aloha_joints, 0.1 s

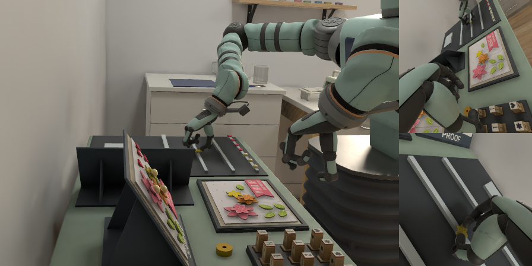R joints 82 63 -91 123 53 -69 103, 478 -138 811, 0 0 -100, 97 26 0, 6, tips 15 25 90, 15 51 92, 6 37 57. L joints 62 114 -67 119 150 -50 -47, 398 360 935, 0 0 -100, -47 88 0, 25, tips 13 -13 91, 13 -65 92, 6 -36 63. Torso joints 195. Base. Camera 658 920 1152, -17 -95 -26, -99 16 5
[1.085, 1.990, -1.170, 2.077, 2.623, -0.881, -0.824, 0.32, 0.013, -0.013, 0.091, 0.013, -0.065, 0.092, 0.006, -0.036, 0.063, 1.428, 1.095, -1.589, 2.150, 0.923, -1.204, 1.804, 0.08, 0.015, 0.025, 0.090, 0.015, 0.051, 0.092, 0.006, 0.037, 0.057, 0.195, 0.000, 0.000, 0.000]

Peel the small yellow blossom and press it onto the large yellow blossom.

[1.084, 1.989, -1.171, 2.077, 2.623, -0.880, -0.826, 0.32, 0.013, -0.013, 0.091, 0.013, -0.065, 0.092, 0.006, -0.036, 0.063, 1.463, 1.106, -1.602, 2.164, 0.947, -1.204, 1.809, 0.04, 0.014, 0.026, 0.089, 0.015, 0.048, 0.090, 0.005, 0.037, 0.057, 0.196, 0.000, 0.000, 0.000]
